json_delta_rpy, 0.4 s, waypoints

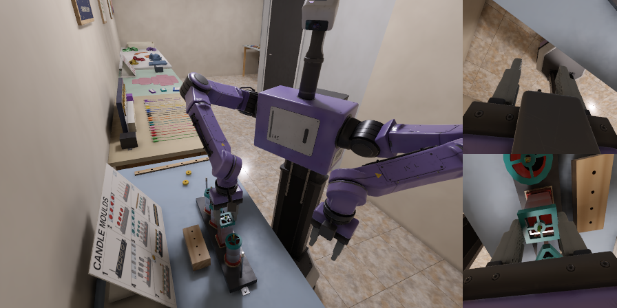R 469 -18 135, 0 0 -100, 89 -46 0, 48. L 399 280 187, 0 0 -100, -3 -100 0, 51. Base. Camera 872 341 718, -65 -55 -52, -66 75 3

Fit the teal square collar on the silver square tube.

{"right": {"position": {"x": 0.1, "y": -2.5, "z": -15.0}, "rotation": {"roll": -0.6, "pitch": 0.3, "yaw": -0.1}, "grip": 0.45}, "left": {"position": {"x": -0.2, "y": 0.0, "z": 0.1}, "rotation": {"roll": 0.0, "pitch": 0.0, "yaw": -0.7}}, "base": {"forward": -0.1, "left": 0.0, "turn_left": 0.0}}
